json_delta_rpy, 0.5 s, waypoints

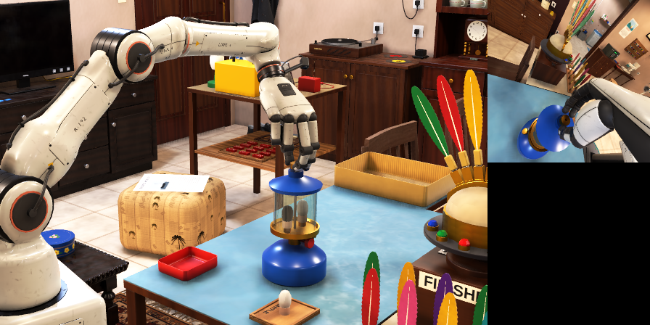R 725 5 1069, 0 0 -100, -17 -99 0, 31, tips 21 40 177, 33 92 178, 9 93 178, -14 57 94, -30 55 84. Camera -313 -1223 1549, 56 77 -29, 81 -59 0

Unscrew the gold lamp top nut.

{"arm": {"position": {"x": -0.2, "y": -0.6, "z": -0.3}, "rotation": {"roll": -0.1, "pitch": 0.2, "yaw": 0.8}, "grip": 0.16, "thumb": {"thumb_x": 0.1, "thumb_y": 4.0, "thumb_z": -0.4}, "index": {"index_x": 0.0, "index_y": -4.0, "index_z": 0.0}, "middle": {"middle_x": 0.0, "middle_y": -6.2, "middle_z": 0.0}, "ring": {"ring_x": -0.1, "ring_y": 0.1, "ring_z": -0.1}, "little": {"little_x": 0.5, "little_y": -0.1, "little_z": 0.1}}}
